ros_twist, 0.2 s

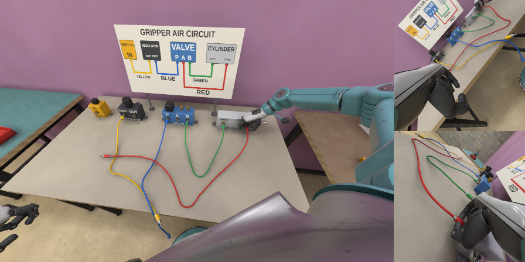R 441 -445 893, -3 2 -100, 51 86 0, 1, tips 18 36 106, 19 58 107, 7 45 62. L 330 371 979, -1 0 -100, -73 68 0, 9, tips 18 -30 106, 18 -65 107, 7 -43 74. Base. Head -23 49. Camera 125 -31 1407, 61 -26 -75, -39 -92 0

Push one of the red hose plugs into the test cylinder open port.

right_twist: {linear: {x: 0.000, y: 0.000, z: 0.000}, angular: {x: 0.00, y: 0.00, z: 0.00}}
right_gripper: {position: 0.000}
right_thumb: {thumb_x: -0.001, thumb_y: -0.034, thumb_z: 0.024}
right_index: {index_x: -0.010, index_y: 0.038, index_z: 0.028}
right_middle: {middle_x: 0.000, middle_y: 0.000, middle_z: 0.000}
left_twist: {linear: {x: 0.000, y: 0.000, z: 0.000}, angular: {x: 0.00, y: 0.00, z: 0.00}}
left_gripper: {position: 0.010}
left_thumb: {thumb_x: 0.000, thumb_y: 0.000, thumb_z: 0.000}
left_index: {index_x: 0.000, index_y: 0.000, index_z: 0.000}
left_middle: {middle_x: 0.000, middle_y: 0.000, middle_z: 0.000}
cmd_vel: {linear: {x: 0.000, y: 0.000}, angular: {z: 0.00}}
head: {pan: 0.00, tilt: 0.00}
